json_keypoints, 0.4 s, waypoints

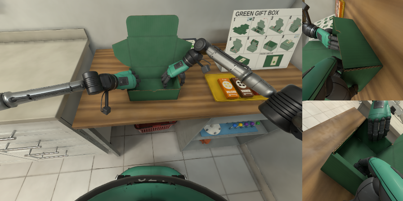R 547 -118 19, 2 -5 -100, -12 99 -5, 69, tips 15 3 124, 21 92 125, 4 83 125, -13 91 122, -28 93 108. L 527 107 47, 67 10 -73, -17 99 -1, 16, tips 15 -40 121, 21 -71 125, 4 -70 125, -12 -67 122, -27 -66 109. Base. Head 0 49. Camera 121 0 481, 58 0 -82, 0 -100 0
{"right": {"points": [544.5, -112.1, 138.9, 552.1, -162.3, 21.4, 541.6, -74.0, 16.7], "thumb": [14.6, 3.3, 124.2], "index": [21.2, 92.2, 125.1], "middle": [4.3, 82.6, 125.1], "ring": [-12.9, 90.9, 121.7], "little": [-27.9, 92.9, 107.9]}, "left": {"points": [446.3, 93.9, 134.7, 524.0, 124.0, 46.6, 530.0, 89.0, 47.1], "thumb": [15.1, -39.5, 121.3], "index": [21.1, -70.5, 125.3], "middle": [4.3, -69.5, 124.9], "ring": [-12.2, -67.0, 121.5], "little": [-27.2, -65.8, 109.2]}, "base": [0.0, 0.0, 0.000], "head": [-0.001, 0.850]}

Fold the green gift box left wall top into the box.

{"right": {"points": [545.4, -111.9, 127.0, 551.7, -165.8, 11.4, 541.6, -79.3, 3.6], "thumb": [14.6, 3.4, 124.2], "index": [21.2, 89.5, 125.9], "middle": [4.3, 82.6, 126.1], "ring": [-12.8, 90.9, 121.6], "little": [-27.6, 92.2, 108.0]}, "left": {"points": [447.7, 109.1, 133.4, 527.7, 120.9, 44.2, 531.3, 101.0, 47.1], "thumb": [19.2, -64.6, 108.4], "index": [19.7, -47.0, 118.5], "middle": [4.5, -56.7, 120.8], "ring": [-11.7, -62.6, 120.6], "little": [-27.1, -63.8, 109.2]}, "base": [-0.1, -0.2, -0.001]}
